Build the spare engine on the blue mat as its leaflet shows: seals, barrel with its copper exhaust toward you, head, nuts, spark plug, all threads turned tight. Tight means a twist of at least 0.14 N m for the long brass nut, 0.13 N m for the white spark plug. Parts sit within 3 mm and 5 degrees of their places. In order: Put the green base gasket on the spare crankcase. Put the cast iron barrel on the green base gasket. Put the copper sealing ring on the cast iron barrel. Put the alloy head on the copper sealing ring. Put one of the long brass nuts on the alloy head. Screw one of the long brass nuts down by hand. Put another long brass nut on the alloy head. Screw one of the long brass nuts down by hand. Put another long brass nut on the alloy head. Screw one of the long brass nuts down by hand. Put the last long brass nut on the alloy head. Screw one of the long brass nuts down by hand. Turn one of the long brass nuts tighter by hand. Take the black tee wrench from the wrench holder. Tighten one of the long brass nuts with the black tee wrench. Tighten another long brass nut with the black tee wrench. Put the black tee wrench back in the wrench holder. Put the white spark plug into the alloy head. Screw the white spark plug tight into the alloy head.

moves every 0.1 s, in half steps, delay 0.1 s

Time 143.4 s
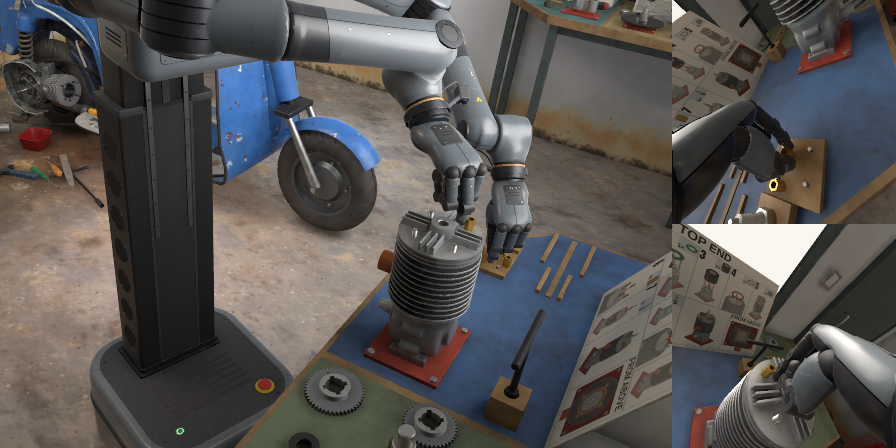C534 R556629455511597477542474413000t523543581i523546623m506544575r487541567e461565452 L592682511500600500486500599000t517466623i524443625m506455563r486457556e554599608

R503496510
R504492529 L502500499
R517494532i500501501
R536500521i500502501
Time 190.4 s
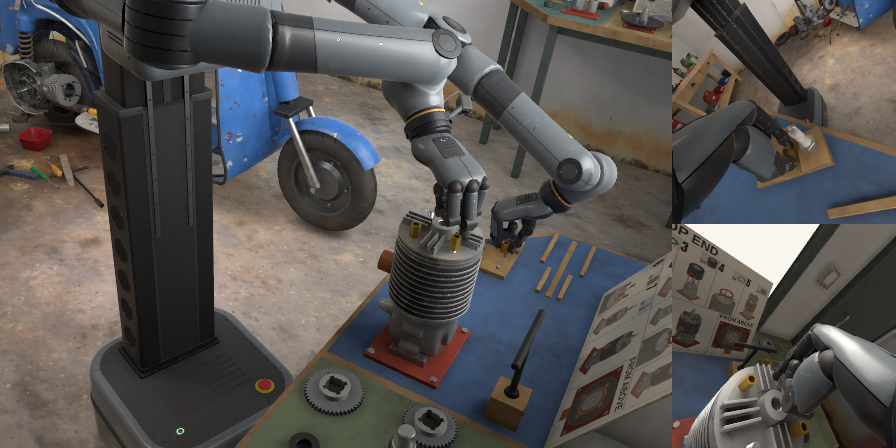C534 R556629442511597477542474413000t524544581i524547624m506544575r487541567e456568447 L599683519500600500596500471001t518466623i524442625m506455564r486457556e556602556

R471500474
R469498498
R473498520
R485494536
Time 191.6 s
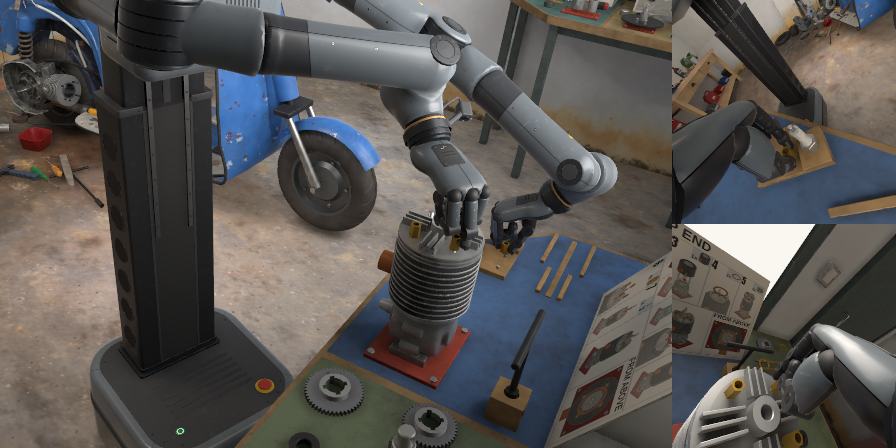C534 R553629439511597477542474413000t524544581i524548624m506544575r487541567e453567445 L598683518500600500596500471000t517466623i524442625m506455564r486457556e556602555

R473498520
R483494538i500497499
R501490544
R524494535
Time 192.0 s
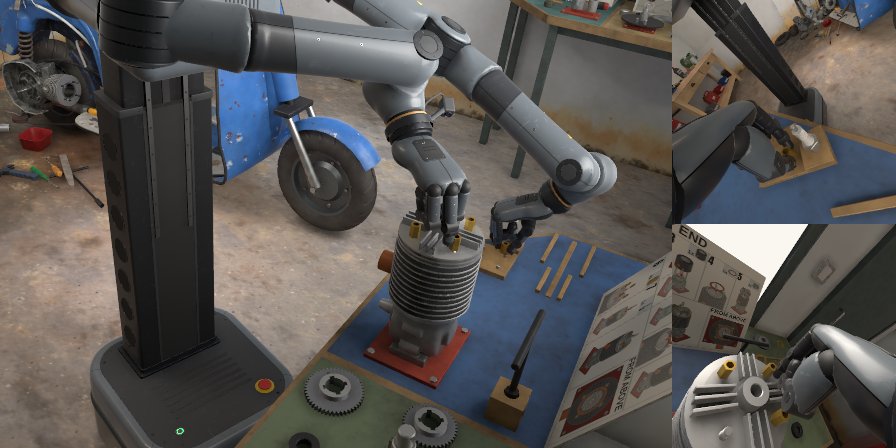C534 R548628444511597477542474413000t524544581i523547624m506544575r487541567e452565444 L598683518500600500596500471000t517466623i524442625m506455564r486457556e556602555

R542502513i500498499e531514522
R535508484i500499500e515516514 L502500503
R514506462 L499500498
R488502461i500499500
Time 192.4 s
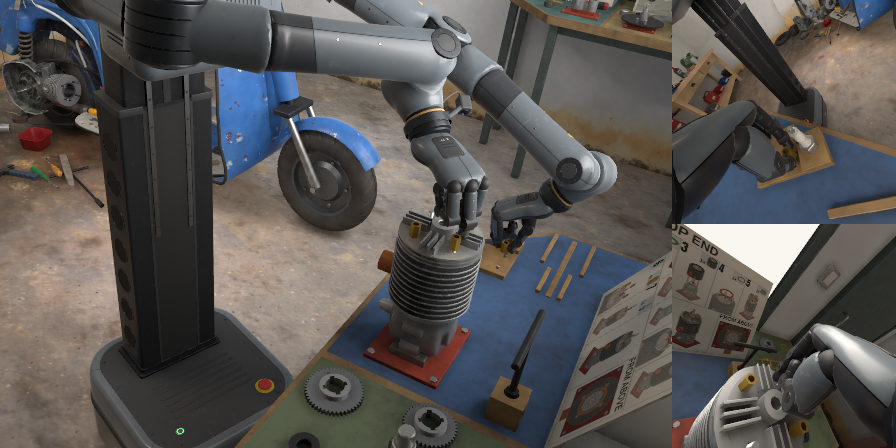C534 R555629442511597477542474413000t524544581i523546624m506544575r487541567e456568447 L598683519500600499596500471000t517466623i524442625m506455564r486457556e556602556

R474500475i500499500 L498498497
R468498497i500499500
R470496517
R472494519i500497499
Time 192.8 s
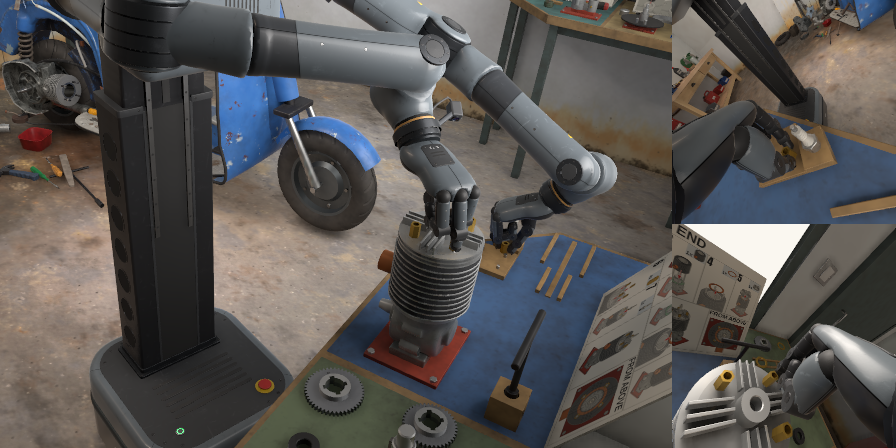C534 R549629440511597477542474413000t524544581i524550625m506544575r487541567e451566444 L598683518500600500596500471000t517466623i524442625m506455564r486457556e556601555

R475490514i500496499
R485490504
R494496499i500499500
Lt501490497
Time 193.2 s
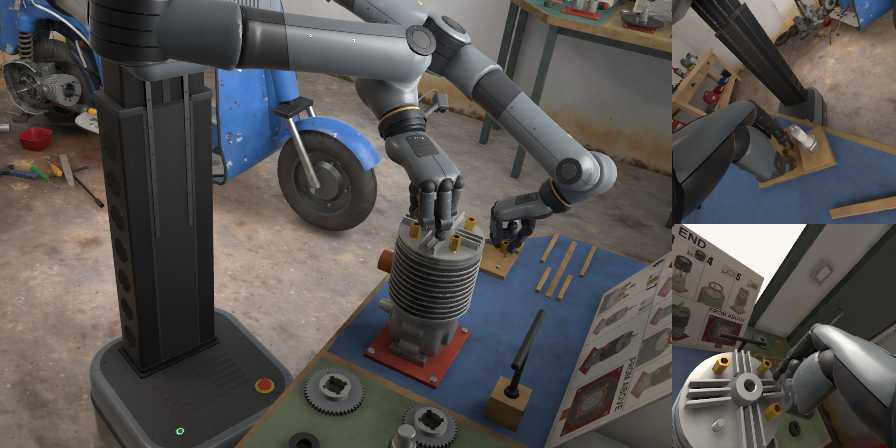C534 R546627442511597477542474413000t524544581i523547624m506544575r487541567e448565442 L598683518500600499596500471000t517466623i524442625m506455564r486457556e556602555

hold
R501500504
R509498518
R521496532
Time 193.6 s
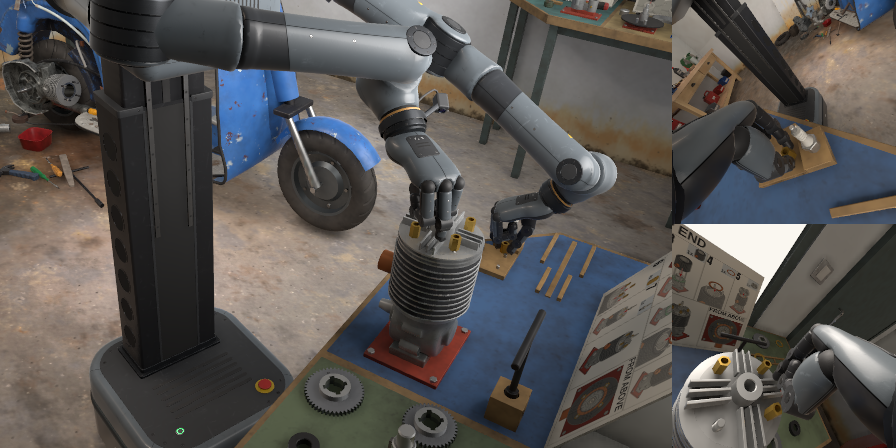C534 R547627443511597477542474413000t524544581i524547624m506544575r487541567e450565443 L598683518500600500596500471000t516466623i524443625m506455564r486457556e556602555

R536504525
R545512506
R533512480
R512506463
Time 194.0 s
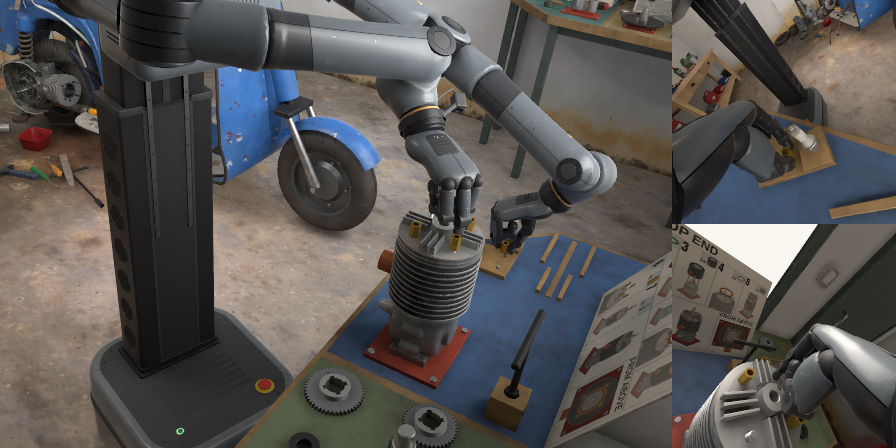C534 R555628445511597477542474413000t524544581i523547624m506544575r487541567e456567447 L598683518500600499596500471000t516466623i524443625m506455564r486457556e556601555

R490502463
R474498475
R466500495
R469498518
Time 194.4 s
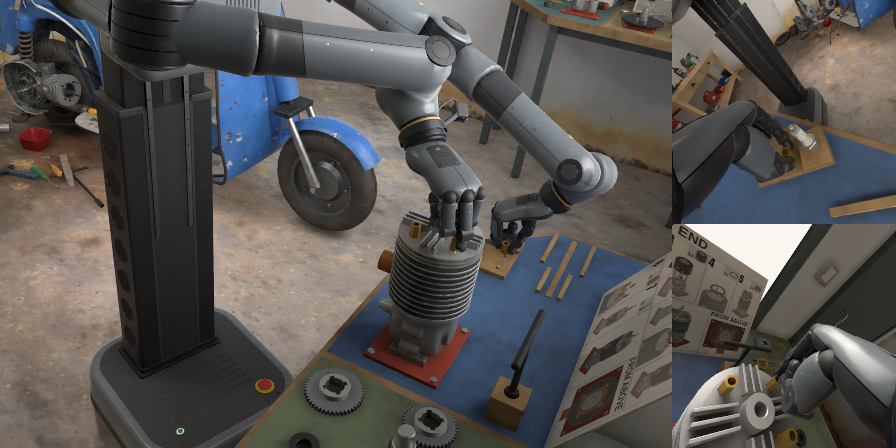C534 R551629439511597477542474413000t524544581i524549624m506544575r487541567e452566444 L598683518500600500596500471000t516466623i524443625m506455564r486457556e556602555

R483492538 Lt504490497
R501490544i500497499
R524496532
R544502515e531516522 L502502503
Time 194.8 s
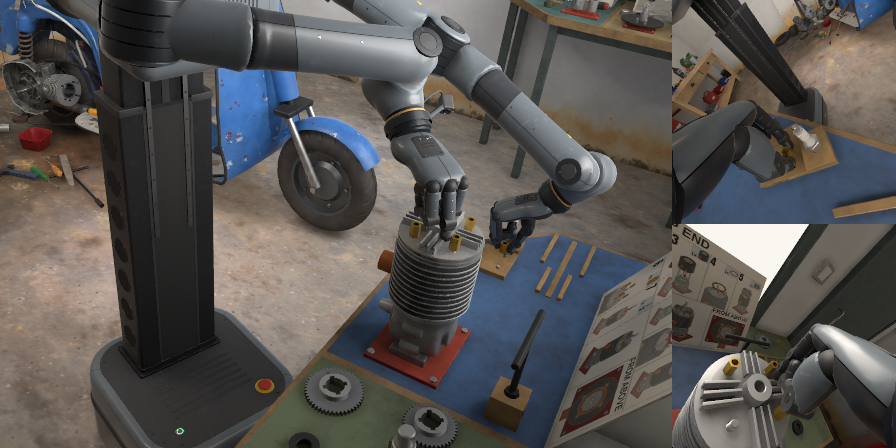C534 R550628446511597477542474413000t524544581i524547624m506544575r487541567e454566446 L598682518500600500596500471000t517466623i524442625m506455564r486457556e556601555

R535506484i500499500
R514506462
R487504460
R472500473 L498496497
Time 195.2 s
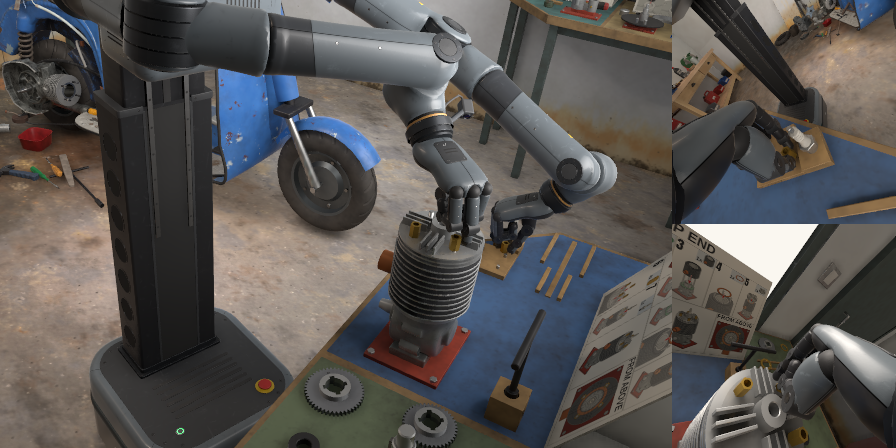C534 R554629440511597477542474413000t524544581i524548624m506544575r487541567e455568446 L598683518500600500596500471000t517466623i524442625m506455564r486457556e556602556

R468498497
R471496522
R483492538
R499490546
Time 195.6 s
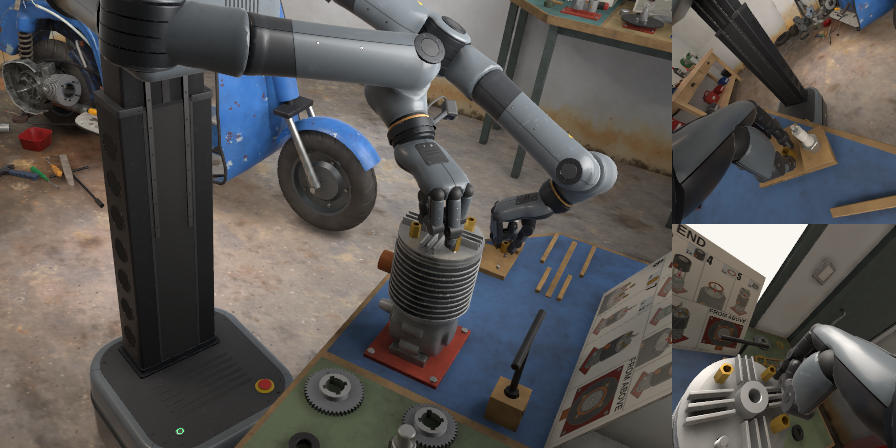C534 R548628442511597477542474413000t524544581i524548624m506544575r487541567e451566444 L598682518500600500596500471000t517466623i524442625m506455564r486457556e556602555

R524496532i500498499
R542504513 L501502502
R534506482i500499500
R514504462i500501500
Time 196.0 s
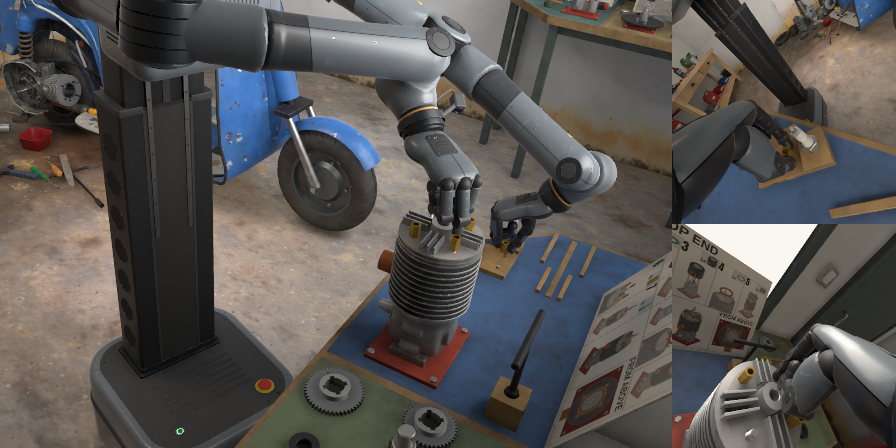C534 R555628445511597477542474413000t523543581i523546623m506544575r487541567e456567447 L598683518500600499596500471000t517466623i524442625m506455564r486457556e556602556

R490504460i500501500
R472500473i500499500
R468498497i500499500
R473496520i500501501
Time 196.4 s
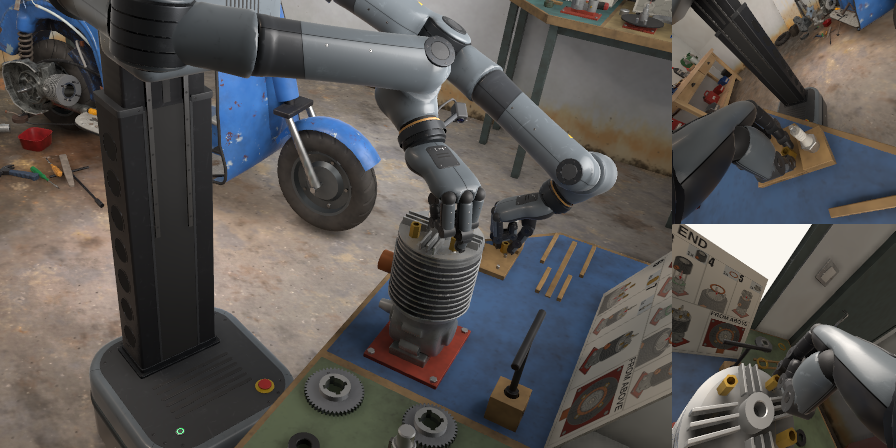C534 R551629439511597477542474413000t524544581i524550625m506544575r487541567e452567444 L598683518500600500596500471000t517466623i524442625m506455564r486457556e556602556

R485494536i500498499
R500490543i500495498
R522496533
R542502513i500499500
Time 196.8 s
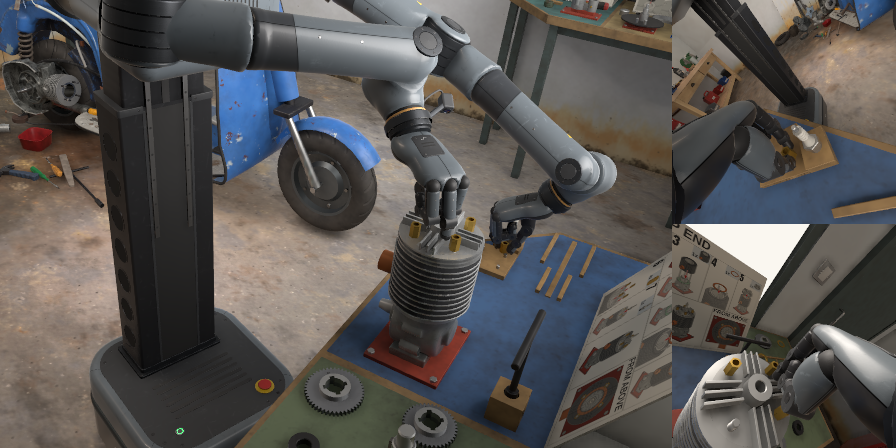C534 R550628446511597477542474413000t524544581i523547624m506544575r487541567e453566445 L598682518500600500596500471000t517466623i524442625m506455564r486457556e556602555

R535508484i500501500
R514504462
R488504461500500500500
R472500473
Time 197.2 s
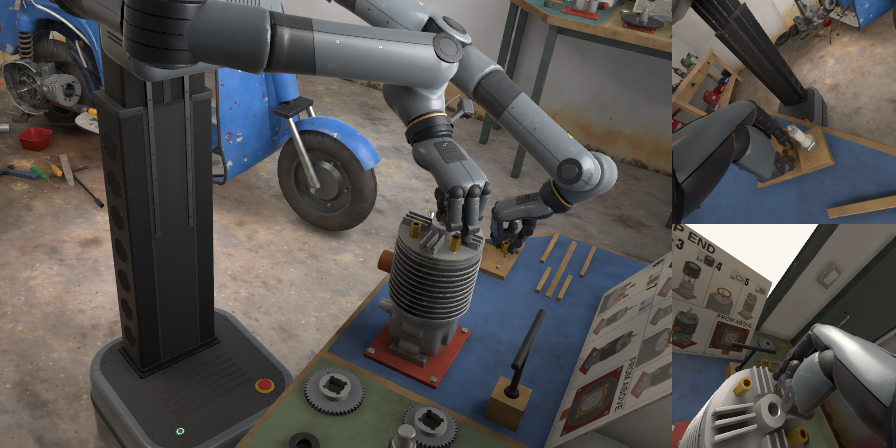C534 R555629441511597477542474413000t523544581i524548624m506544575r487541567e455567446 L598683518500600500596500471000t517466623i524442625m506455564r486457556e556602556

R466498495e476502481
R469496518i500499500 L497498500
R482494539 L498498501
R499490546
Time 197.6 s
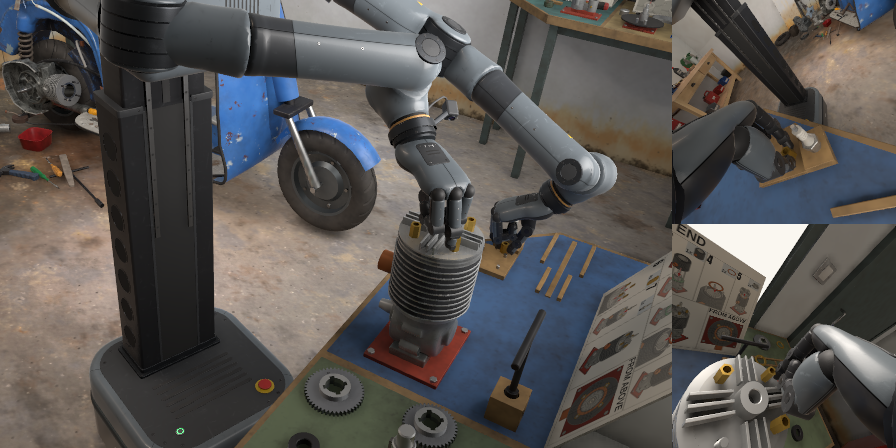C534 R548629442511597477542474413000t524544581i524548624m506544575r487541567e451567444 L598683518500600500596500471000t517466623i524442625m506455564r486457556e556602555

R524496532i500498499
R541504512
R534508482i500499500
R514504462i500501500
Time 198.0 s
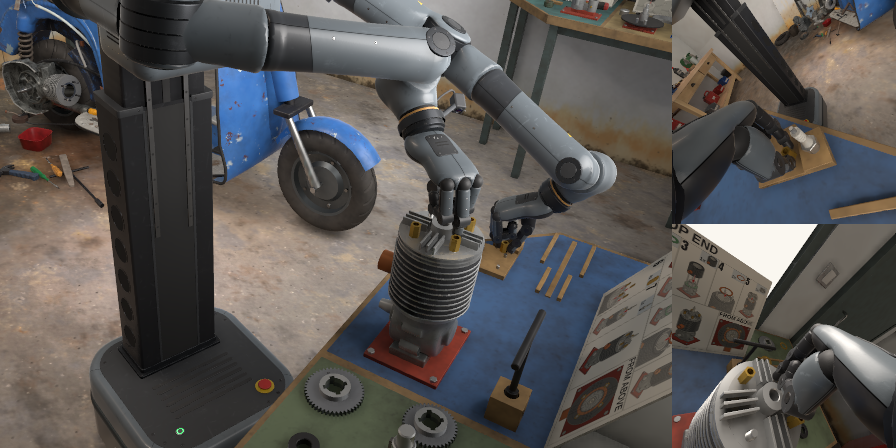C534 R555629445511597476542474413000t523544581i523547624m506544575r487541567e456567447 L598683518500600499596500471000t517466623i524442625m506455564r486457556e556602556

R490502463i500501500
R472498476i500499500
R468498497i500502501
R472498519
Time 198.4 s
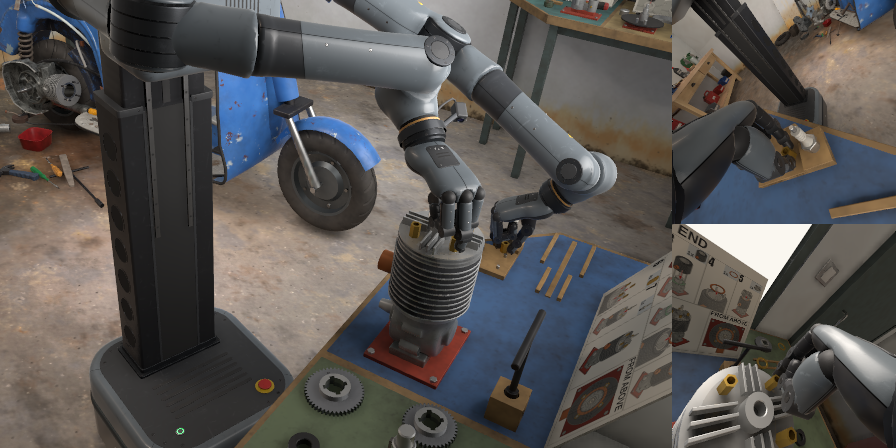C534 R551629439511597477542474413000t524544581i524550625m506544575r487541567e452567444 L598683518500600500596500471000t517466623i524442625m506455564r486457556e556602556

R484494535i500497499
R500490543
R525496534i499492497
R544502515
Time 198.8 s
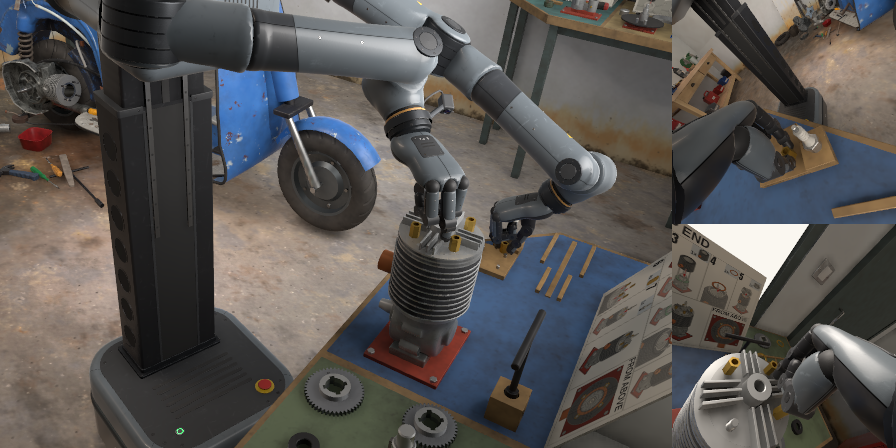C534 R550628446511597477542474413000t524544581i523547624m506544575r487541567e454566446 L598682518500600500596500471000t517466623i524442625m506455564r486457556e556602555

R535506484
R517504462i500498499
R490504460i500499500
R472500473i500500501 L498498497
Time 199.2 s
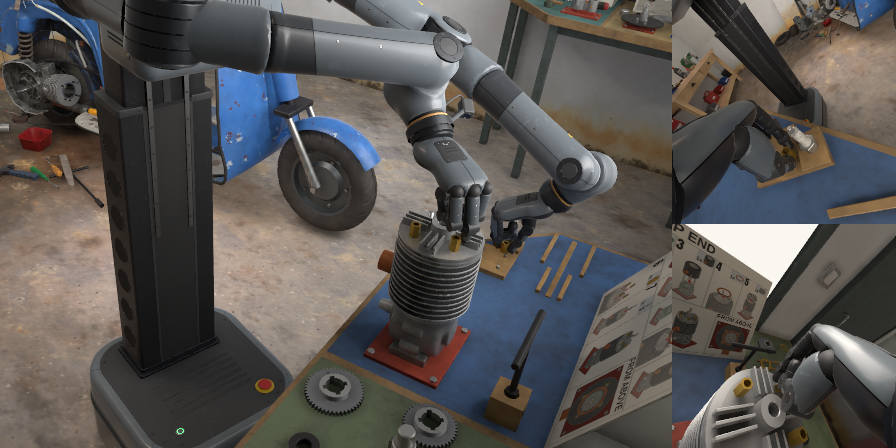C534 R555629441511597477543474413000t524544581i523545623m506544575r487541567e455567447 L598683518500600500596500471000t517466623i524442625m506455564r486457556e556602556

R465500494
R465498514i500499500 L497498500
R468492517
R475488514i500498499
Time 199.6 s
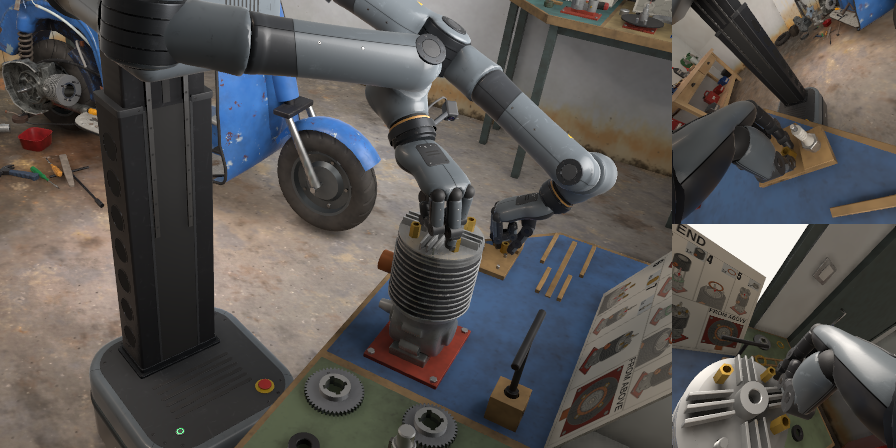C534 R547628441511597477542474413000t524544581i524548624m506544575r487541567e450566443 L598683518500600500596500471000t517466623i524442625m506455564r486457556e556602555

R486492505
R496498501 L501500502
Ri500499500
Ri500501500
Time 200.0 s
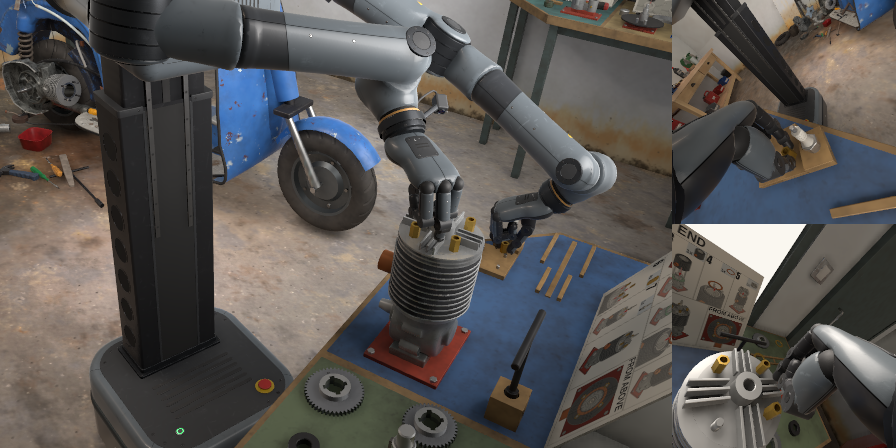C534 R546628441511597477542474413000t524544581i523547624m506544575r487541567e449565442 L598683518500600500596500471000t517466623i524442625m506455564r486457556e556602555

R501498504e500506500
R510494520e510504507
R521494532e525502516
R536502525i500501500e535506524
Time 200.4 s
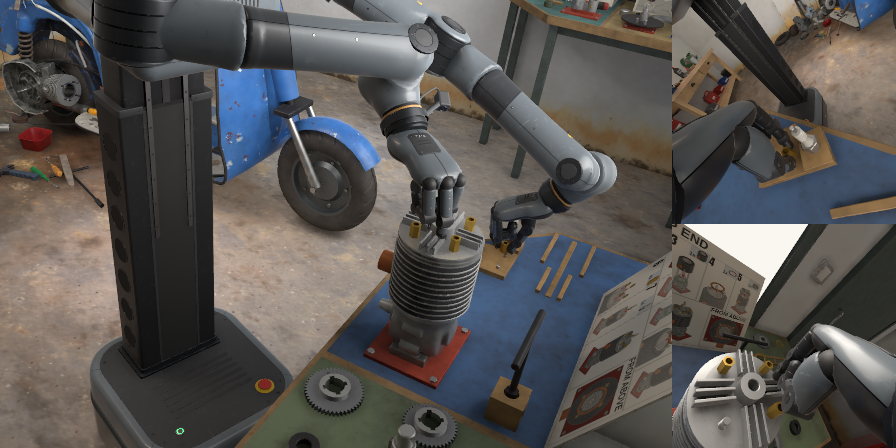C534 R548627445511597477542474413000t524544581i523547624m506544575r487541567e451565444 L598683518500600500596500471000t517466623i524442625m506455564r486457556e556602556

R543512508e531512524
R533512480e515512514
R514506462e500508500
R490500463
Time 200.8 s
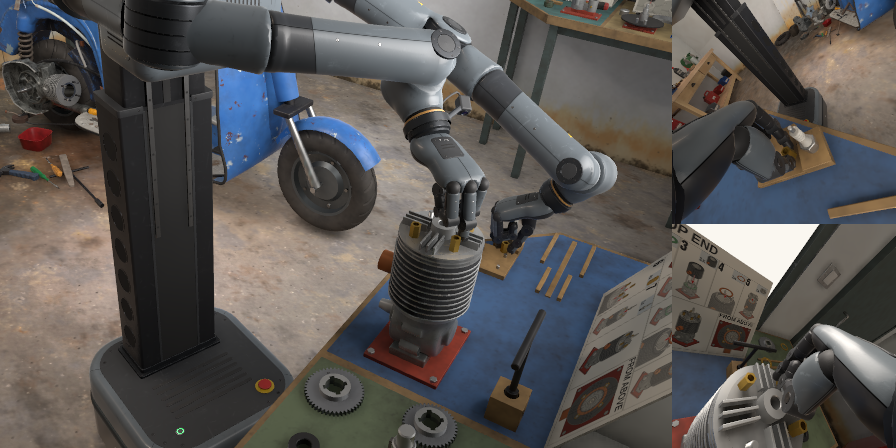C534 R555629442511597477542474413000t524544581i523547624m506544575r487541567e456568447 L598683518500600499596500471000t517466623i524442625m506455564r486457556e556602556

R474500475
R468500497499500498500
R469498518
R480494537
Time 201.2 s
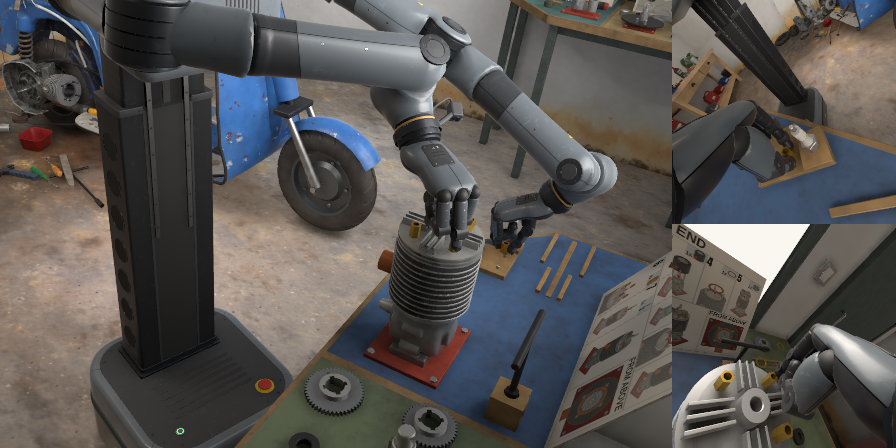C534 R549629440512596476542473413000t524544581i524549624m506544575r487541567e451567444 L598683518500600500596500471000t517466623i524442625m506455564r486457556e556602556

R498490547
R522496533i500499500
R540504510
R533508480
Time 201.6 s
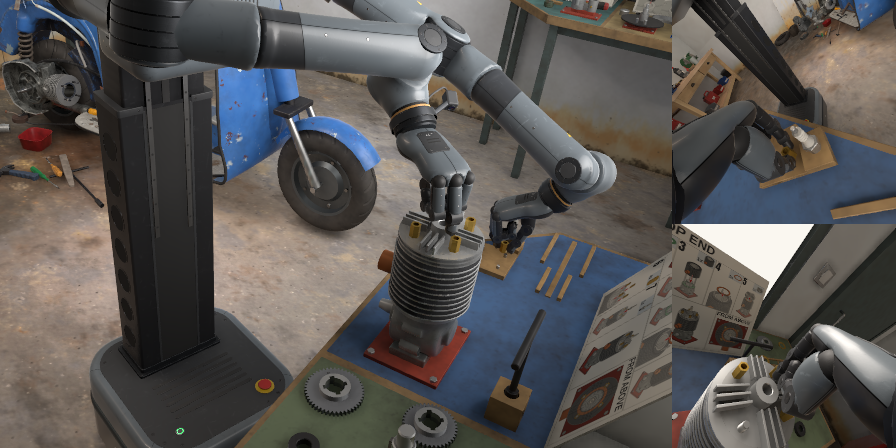C534 R553628446511596476542474413000t524544581i524548624m506544575r487541567e455567447 L598683518500600499596500471000t517466623i524442625m506455564r486457556e556602556

R514504462 Lt502490497
R490502463
R474498475
R469498498i500498499
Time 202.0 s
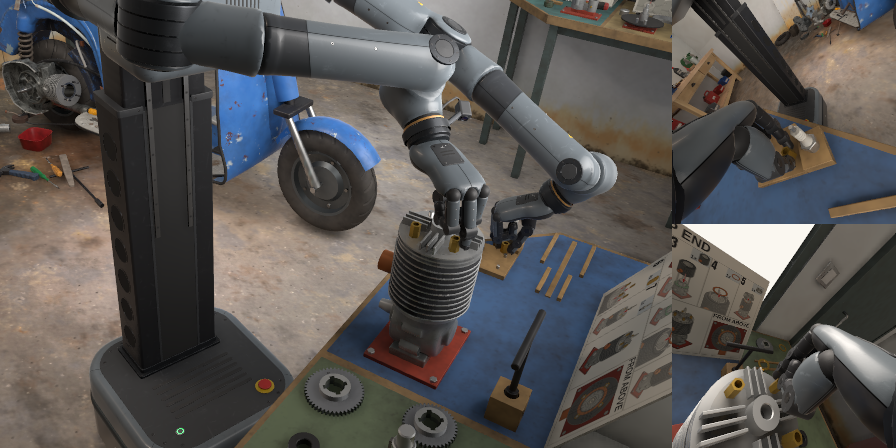C534 R552629439511596476542474413000t524544581i524549625m506544575r487541567e453567445 L598683518500600500596500471000t517466623i524443625m506455564r486457556e556602556

R472498519
R484494535i500497499
R499490546i500498499
R524496532i500498499
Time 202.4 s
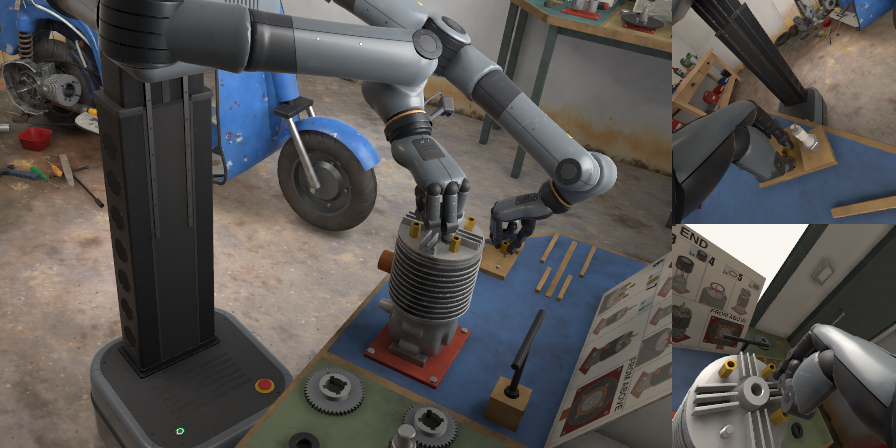C534 R548628444512596476542474413000t524544581i524547624m506544575r487541567e452565444 L598683518500600500596500471000t517466623i524443625m506455564r486457556e556602556

R541504512
R533508480i500501500
R513504460
R488502461e484508485
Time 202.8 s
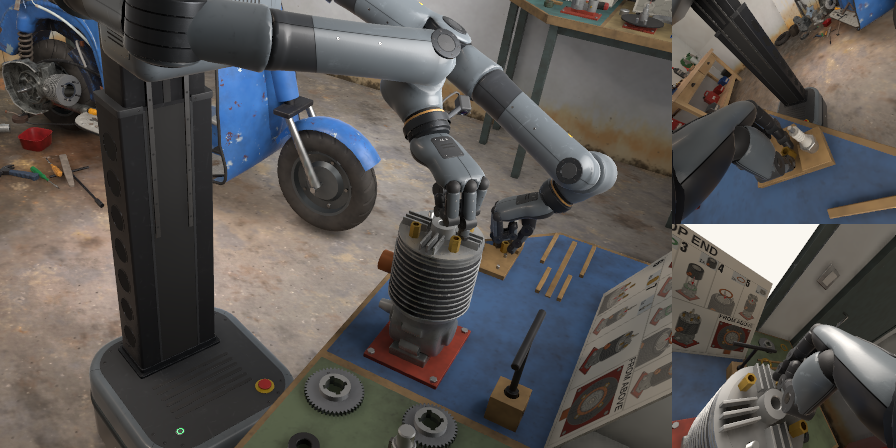C534 R555629442511596476542474413000t523543581i523547624m506544575r487541567e456567447 L599683518500600499596500471000t517466623i524443625m506455564r486457556e556602556

R472500476
R467498500
R471498522 L498496501
R485492536 L498486501
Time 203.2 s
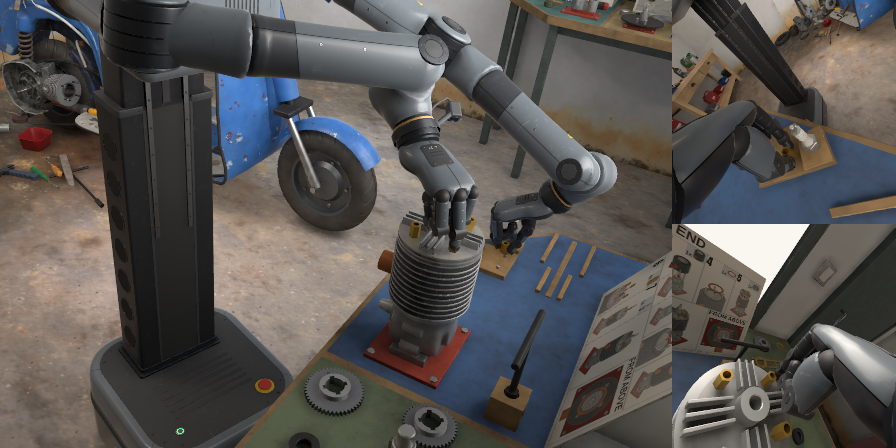C534 R549629440512596476542473413000t524544581i524549624m506544575r487541567e451567444 L598682518500600500596500471000t517466623i524443625m506455564r486457556e556602556

R499490546 L501474502500498500500
R522496533 L502460503500486500500
R540504510 L502448503500472500500
R533506480 L501440502501464502500e520474553
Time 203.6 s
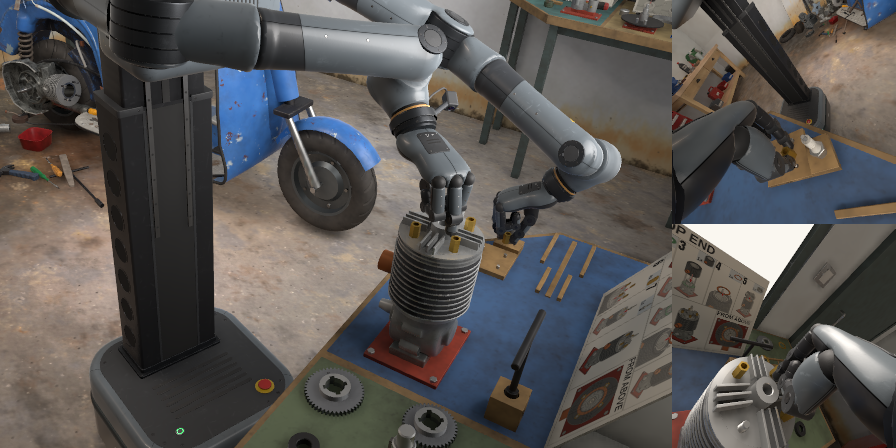C534 R553628446511596476542474413000t523543581i524547624m506544575r487541567e455567447 L598674518501600500598499481000t517466623i524443625m506455564r486457556e559599564

R514504462 L499438498500462503500
R490500463 L496440498498462501500
R474498475 L496440498500462500500
R468500497 L497440500500462500500
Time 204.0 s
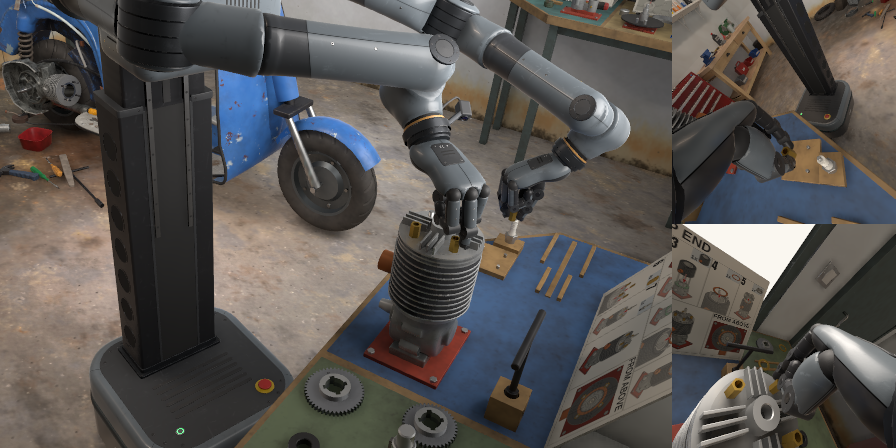C534 R553628439511596476542474413000t524544581i524548624m506544575r487541567e453567445 L598661518501600500599499510000t517466623i524443625m506455564r486457556e562594577

R470498520 L495444496498464501500
R482494539 L490448493500462503500
R499490546 L489452488501462502500
R522496533 L486456485500462500500e502476539
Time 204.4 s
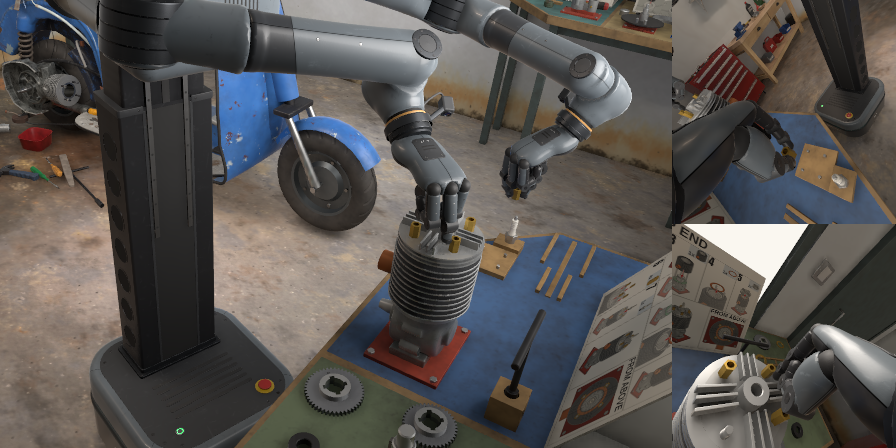C534 R548628444512596476542474413000t524544581i524548624m506544575r487541567e452566444 L596649516500600500592499538000t517466623i524443625m506455564r486457556e563590586

R540504510 L484460482498464501500e498472541
R534508482 L479464478498462501500e499480536
R513504460 L474466469500462500500e495484534
R488502461 L468468464500462500500e496482528
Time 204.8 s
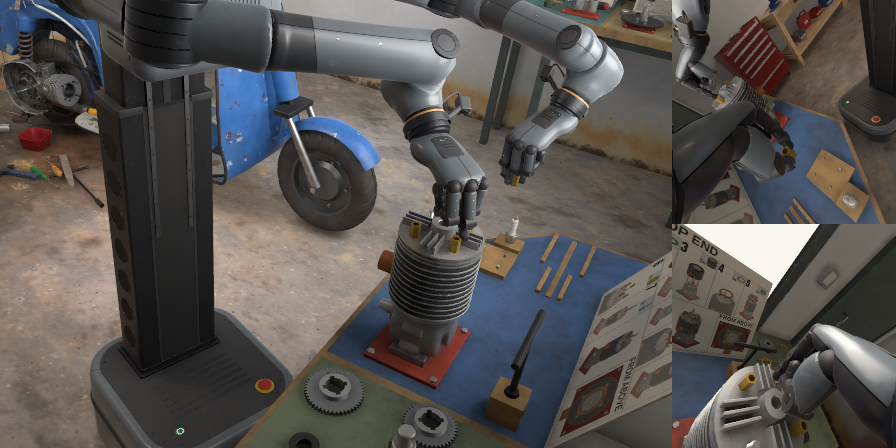C534 R555629442511596476542474413000t523543581i524547624m506544575r487541567e456567447 L592641511500600500578500563000t517466623i524443625m506455564r486457556e562585594

R474500475 L464470462500464500500
R468500497 L462474463500464500500
R470496520 L462476463500462500500
R480484533 L463476460498462501500
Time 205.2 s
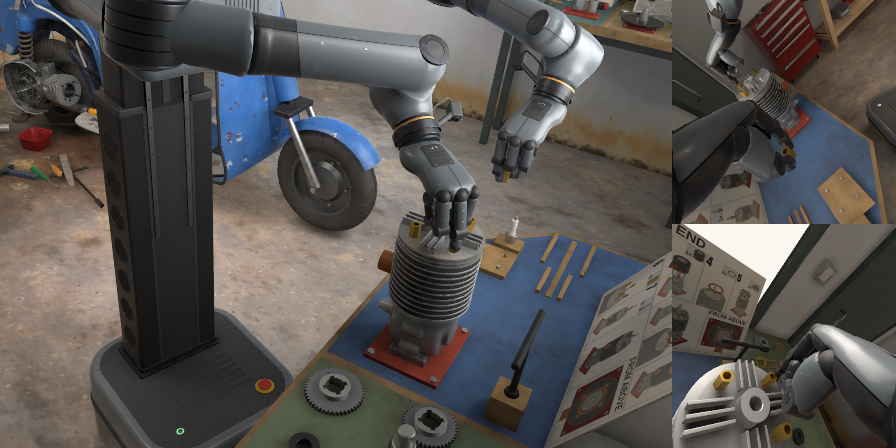C534 R549629440511596476542473413000t524544581i524549624m506544575r487541567e451566444 L584635502500600501557499582000t517466623i524443625m506455564r486457556e562581599

R490474537 L463476460498462501500
R498468524e497492500 L464478462500464500500
R499468508 L464476459499464498500
R496464498503498500500 L463476458499462498500
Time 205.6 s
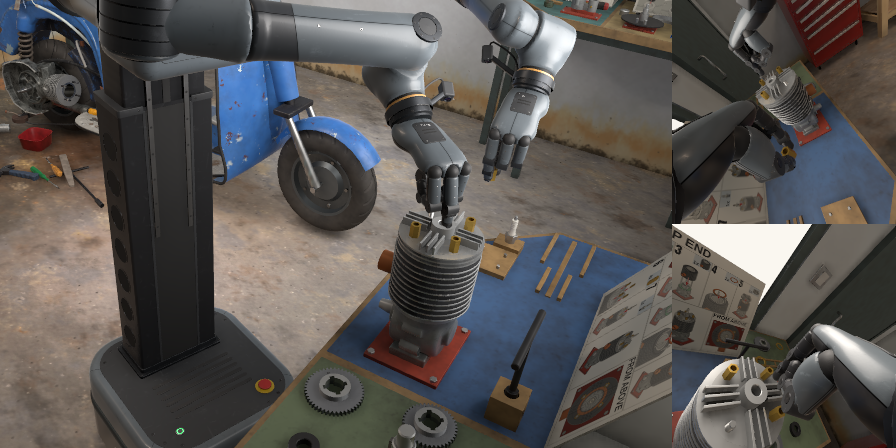C534 R548622446511596476542474413000t523543581i524547624m506544575r487541567e451564444 L576630493500600500532500595000t517466623i524443625m506455564r486457556e562578600

R489458498 L460476457500462500500
R470464500504498502500 L462476459500462500500
R450474500502496503500 L462476459500462500500
R426480498502496503500 L462476459499462498500
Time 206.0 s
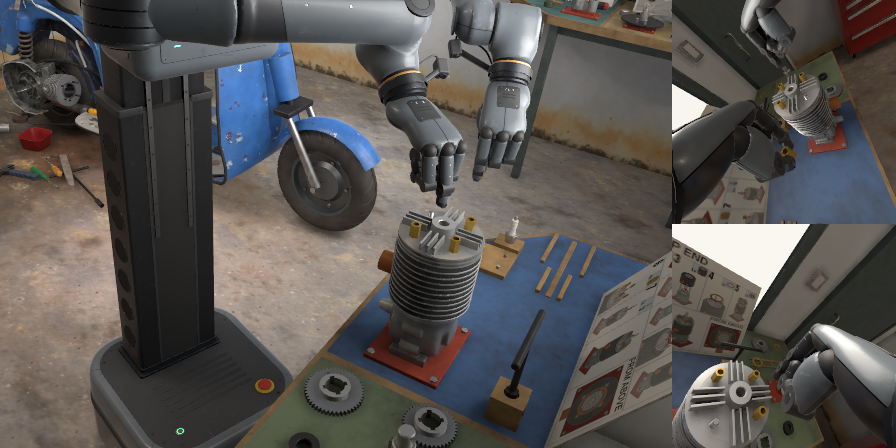C534 R542615445511597479544476414000t523543581i524547624m506544575r487541567e444559440 L568624484500600501504499600000t517466623i524443625m506455564r486457556e563578597

R408480497504496502500 L462478459500462500500
R400478497505494504500 L460476457500462500500
R399478498505494504500 L460476457499462498500
R399478498505496504500 L462476459499462498500
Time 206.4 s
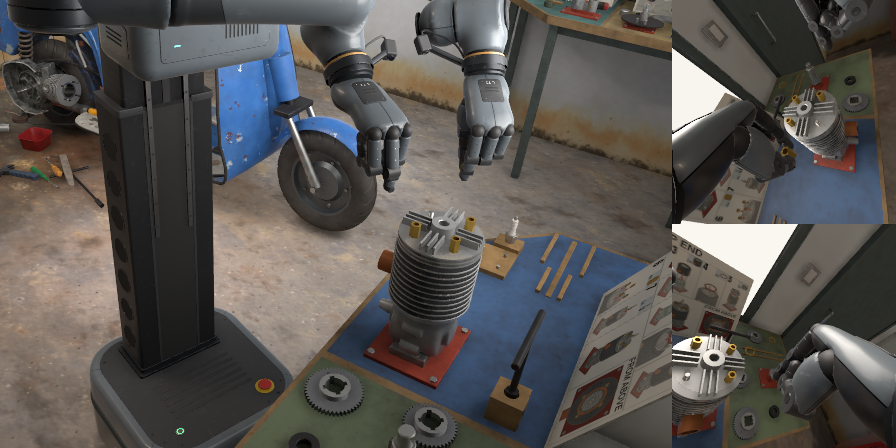C534 R521611445510598482548479415000t523543581i524547624m506544575r487541567e424555434 L560619475500600500475500597000t517466623i524443625m506455564r486457556e564582588

R402478499505496504500 L466478461500462500500
R404480499505496504500 L468486464500462500500e503510440
R409482498504496505500 L472496469500462500500
R423482498504496505500 L475508474500462500500
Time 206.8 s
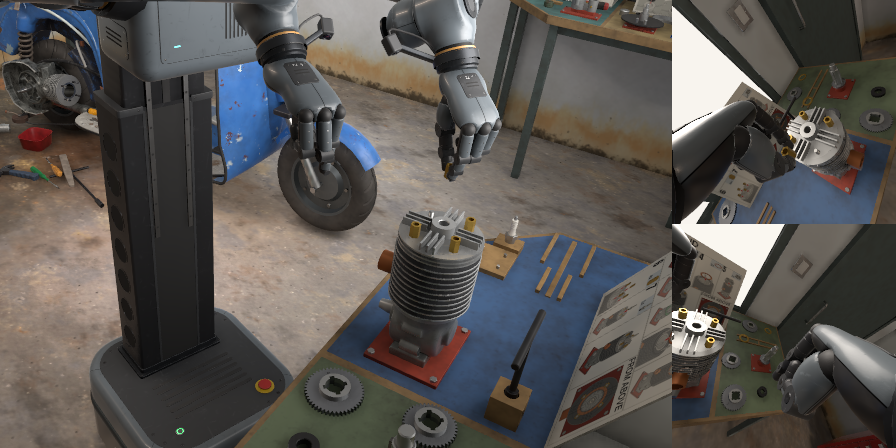C534 R499606445509599486551483416000t523543581i524547624m506544575r487541567e402551435 L552616466499600500448500585000t517466623i524443625m506455564r486457556e565585574

R439486498505496504500 L481518482500464500500
R460492500 L488530487499466498500
R477494500 L494538492500468497500
R490498500 L498532497502476499500
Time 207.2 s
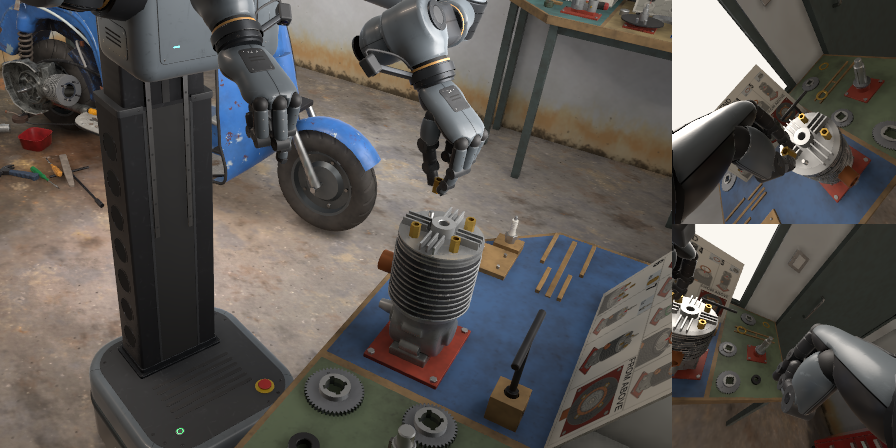C534 R489604445508599488553485416000t523543581i524547624m506544575r487541567e390549438 L549622463500600500427500569000t517466623i524443625m506455564r486457556e563590565

L499522498500484500500
L500512500
hold
hold
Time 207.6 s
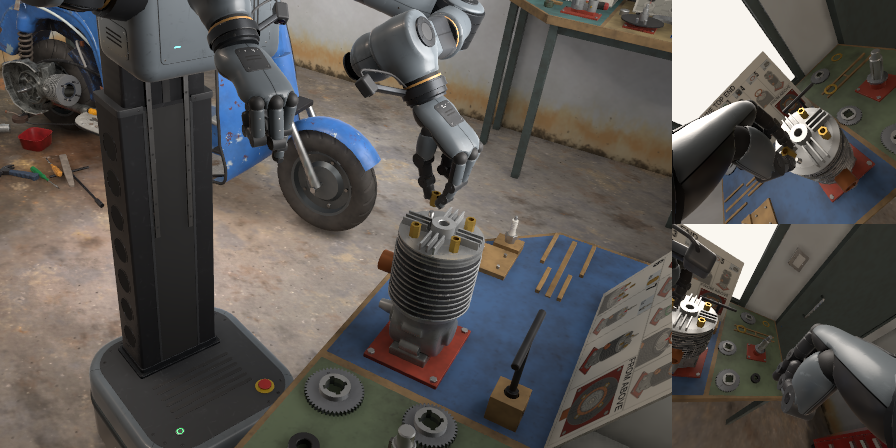C534 R489604445508599488553486416000t523543581i524547624m506544575r487541567e389549438 L549625463500600500422500563000t517466623i524443625m506455564r486457556e562592563

L500500503
L500504503499500498500
L498508504
L498510504499500498500
L498510501
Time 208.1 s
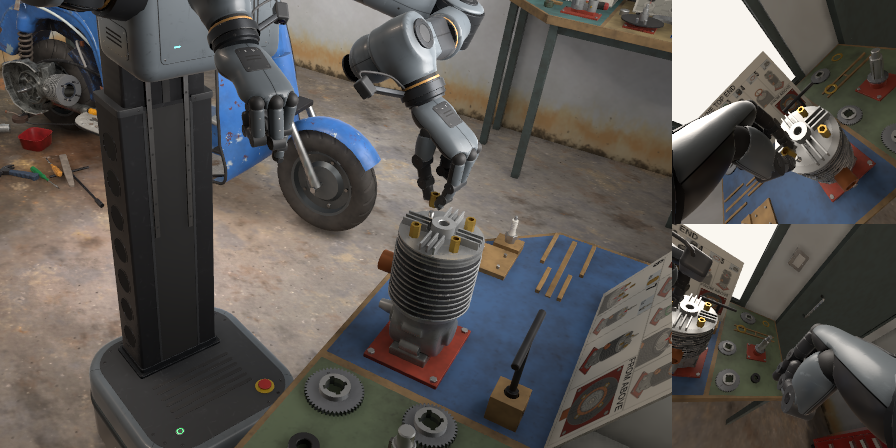C534 R489604445508599488553486416000t523543581i524547624m506544575r487541567e389549438 L549627464501600499422501563000t517466623i524443625m506455564r486457556e562592564

L498510501
L498510501
L500508500
L500508500
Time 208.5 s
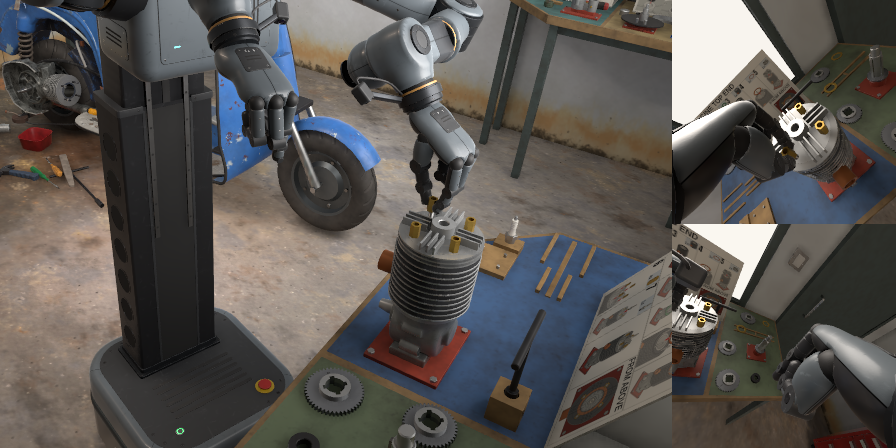C534 R489604445508599488553486416000t523543581i524547624m506544575r487541567e389549438 L549629464501600499423502563000t517466623i524442625m506455564r486457556e562593565

L500508500
L498506501
L498504501t504490497
hold
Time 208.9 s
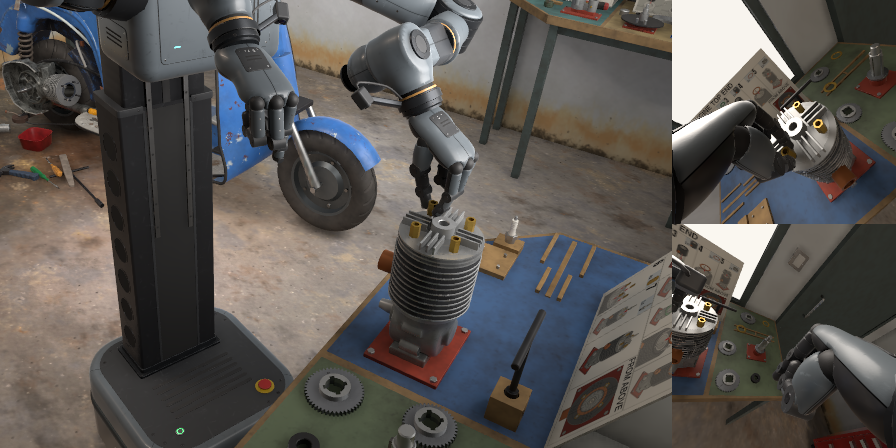C534 R489604445508599488553486416000t523543581i524547624m506544575r487541567e389549438 L549630464501600499422502563000t517465623i524442625m506455564r486457556e562594565

L498500501500500500500
hold
L500500500
hold
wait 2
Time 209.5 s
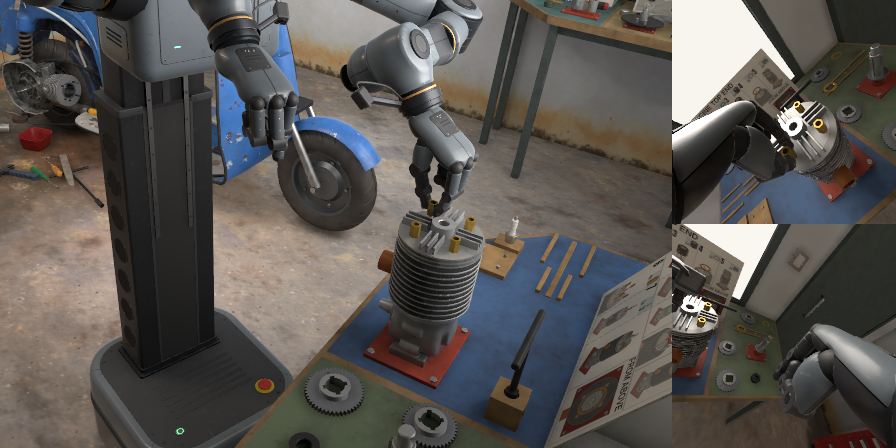C534 R489604445508599488553486416000t523543581i524547624m506544575r487541567e389549438 L549630464501600499422502563000t517465623i524442625m506455564r486457556e562594565

L500500500500518500500
L500500500500560500500
L499502498502590499500
L499502498502600499500
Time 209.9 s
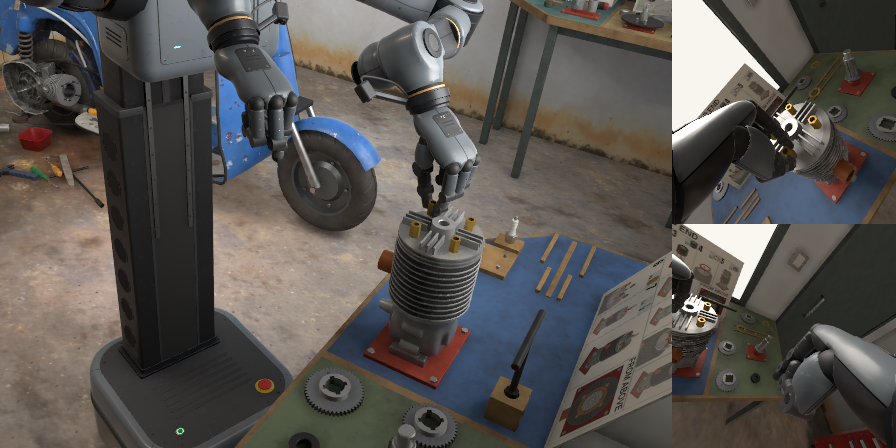C534 R489604445508599488553486416000t523543581i524547624m506544575r487541567e389549438 L549630463502600499453501588000t518466623i524442625m506455564r486457556e563591572

L499502498501600502500
L499502498501602502500
L496502498503600500500
L496502498502602499500
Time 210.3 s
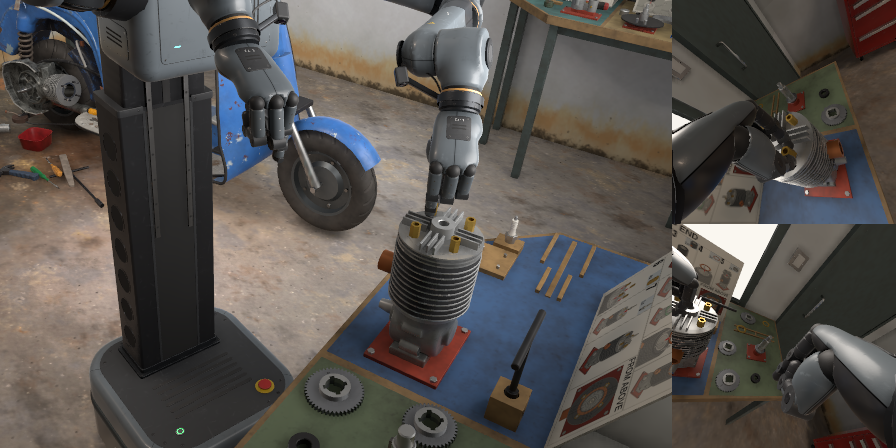C534 R489604445508599488553486416000t523543581i524547624m506544575r487541567e389549438 L549630463502600500526500596000t518466623i524442625m506455564r486457556e565584574

L496500498500582500500
L497494500498542501500
L497494502500512500500
L497494502
